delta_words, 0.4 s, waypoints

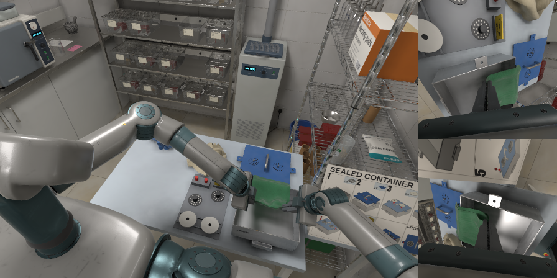R 315 812 494, -19 88 45, -24 40 -89, 3. L 183 813 528, 37 88 29, 24 -39 89, 4. Base. Camera 912, 1 68 74, 100 -2 0

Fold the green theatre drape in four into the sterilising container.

R left 5 down 40 near 25 tipnear 3 tipleft 1 open 1 L left 5 down 40 near 25 tipnear 3 tipleft 1 open 1 B500500500
